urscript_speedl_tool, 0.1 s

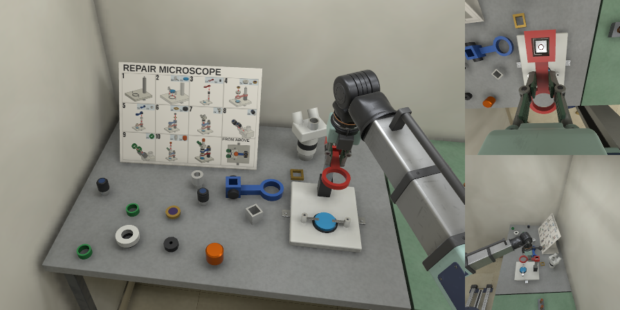R 255 690 746, 2 99 17, 99 0 -13, 21. Base. Camera 891, 0 67 74, 100 -1 0

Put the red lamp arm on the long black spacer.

speedl(in_tool([-0.018, 0.000, 0.102, 0.00, 0.00, 0.00]), a=5)
rq_move(255)
set_base([0.000, 0.000, 0.00])
